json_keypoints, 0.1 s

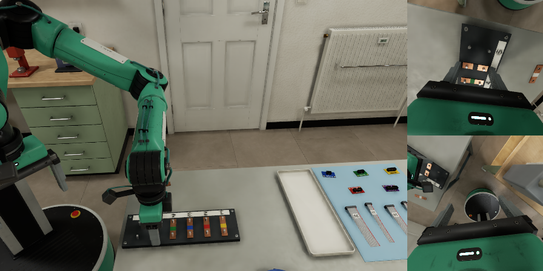R 547 17 222, 0 0 -100, 0 -100 0, 110. L 647 215 24, -1 0 -100, -71 70 0, 67. Camera 1023 -22 621, -54 61 -58, 75 66 -1
{"right": {"points": [546.9, 17.1, 341.6, 546.7, 81.9, 221.5, 546.7, -48.1, 221.7]}, "left": {"points": [647.4, 215.5, 144.3, 615.7, 245.6, 24.4, 677.4, 184.4, 24.2]}}

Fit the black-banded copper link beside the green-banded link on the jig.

{"right": {"points": [546.7, 16.9, 341.6, 546.5, 81.9, 221.6, 546.6, -48.1, 221.6]}, "left": {"points": [647.4, 215.4, 144.1, 614.4, 246.9, 24.2, 678.7, 183.1, 23.9]}}
